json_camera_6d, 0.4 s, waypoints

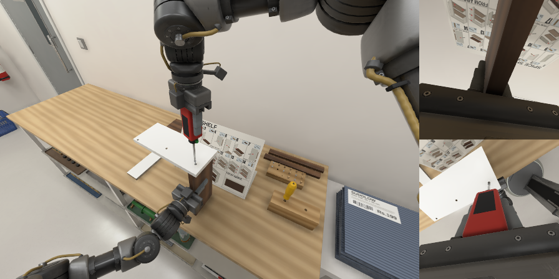R -49 -37 483, 0 74 67, 65 51 -56, 42. L -28 164 704, 56 -55 61, -83 -38 42, 15. Base. Head -6 42. Camera 773, 0 -74 -67
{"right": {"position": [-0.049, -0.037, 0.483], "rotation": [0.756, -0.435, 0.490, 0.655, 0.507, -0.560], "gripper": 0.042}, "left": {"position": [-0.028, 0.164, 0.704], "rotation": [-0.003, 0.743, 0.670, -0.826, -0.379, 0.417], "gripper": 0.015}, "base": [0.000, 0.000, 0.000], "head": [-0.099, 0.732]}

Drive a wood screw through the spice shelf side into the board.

{"right": {"position": [-0.047, -0.034, 0.485], "rotation": [0.756, -0.434, 0.490, 0.655, 0.508, -0.560], "gripper": 0.032}, "left": {"position": [-0.027, 0.165, 0.704], "rotation": [-0.014, 0.738, 0.675, -0.826, -0.389, 0.408], "gripper": 0.000}, "base": [0.000, 0.000, 0.000], "head": [-0.099, 0.732]}
